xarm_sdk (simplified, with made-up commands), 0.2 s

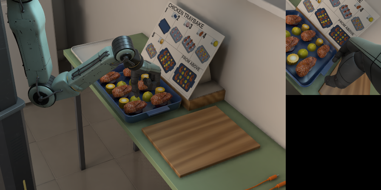R 387 -240 1010, 0 1 -100, 99 -12 0, 30, tips 19 22 149, 20 90 150, 8 52 89, -13 49 80. Base. Camera -662 -1079 1900, 64 52 -56, 64 -77 2
arm.set_servo_cartesian([386.8, -239.9, 1009.7, -179.9, -0.7, 83.4])
arm.set_gripper_position(222)
arm.move_thumb(19.1, 22.1, 148.6)
arm.move_index(19.7, 90.2, 149.6)
arm.move_middle(8.3, 52.4, 89.5)
arm.move_ring(-13.4, 48.6, 79.6)
base.move(0.0, 0.0, 0.0)

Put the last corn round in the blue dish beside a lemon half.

arm.set_servo_cartesian([379.9, -276.6, 1007.1, -180.0, -0.2, 73.2])
arm.set_gripper_position(224)
arm.move_thumb(19.2, 21.9, 148.7)
arm.move_index(19.7, 89.6, 149.6)
arm.move_middle(8.3, 52.7, 89.1)
arm.move_ring(-13.5, 48.9, 79.5)
